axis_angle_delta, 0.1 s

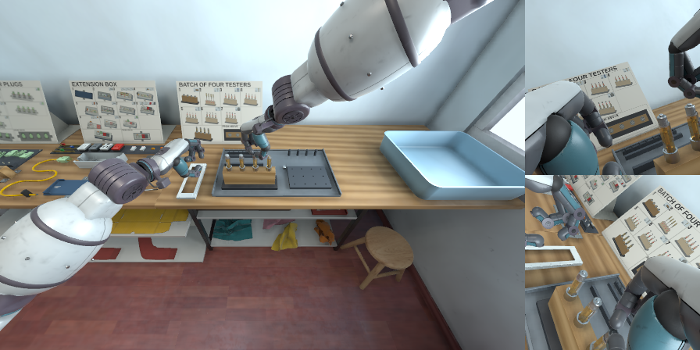R 721 29 155, 0 1 -100, 77 64 1, 1, tips 22 42 133, 27 69 136, 9 56 78. L 703 218 134, 45 -39 -80, -85 7 -51, 10, tips 24 -36 133, 26 -80 135, 9 -54 93. Base. Head 0 45. Camera 232 1 544, 71 0 -71, 0 -100 0

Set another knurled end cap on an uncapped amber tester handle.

right position: 0.0 0.0 0.0; rotation: -0.04 0.01 -1.00 7.8; gripper: 0.0; thumb: 0.2 0.8 -0.4; index: 0.1 -0.8 -0.4; middle: 0.0 0.0 0.0
left position: 0.0 -0.1 0.0; gripper: 1.1; thumb: 0.0 0.0 0.0; index: 0.0 0.0 0.0; middle: 0.0 0.0 0.0
base: 0.0 0.0 0.0
